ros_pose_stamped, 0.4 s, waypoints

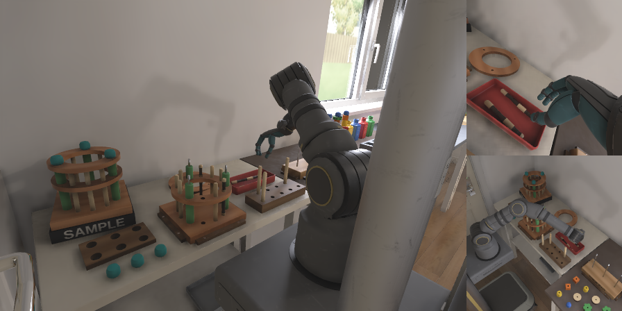R 517 -279 117, -1 31 -95, 100 3 0, 25, tips 12 21 105, 20 59 106, 5 59 105. Base. Camera -122 392 442, 73 -60 -34, -62 -78 3
pose: {position: {x: 0.5168, y: -0.2785, z: 0.1169}, orientation: {x: -0.689, y: -0.708, z: -0.109, w: 0.113}}
gripper: {position: 0.0253}
thumb: {thumb_x: 0.0124, thumb_y: 0.0208, thumb_z: 0.1050}
index: {index_x: 0.0204, index_y: 0.0587, index_z: 0.1056}
middle: {middle_x: 0.0051, middle_y: 0.0587, middle_z: 0.1055}
base: {forward: 0.0000, left: 0.0000, turn_left: 0.000}

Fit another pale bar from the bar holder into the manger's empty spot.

pose: {position: {x: 0.4293, y: -0.2918, z: 0.1769}, orientation: {x: -0.758, y: -0.652, z: -0.012, w: 0.011}}
gripper: {position: 0.0296}
thumb: {thumb_x: 0.0125, thumb_y: 0.0183, thumb_z: 0.1050}
index: {index_x: 0.0204, index_y: 0.0607, index_z: 0.1055}
middle: {middle_x: 0.0051, middle_y: 0.0602, middle_z: 0.1054}
base: {forward: 0.0003, left: 0.0001, turn_left: 0.000}
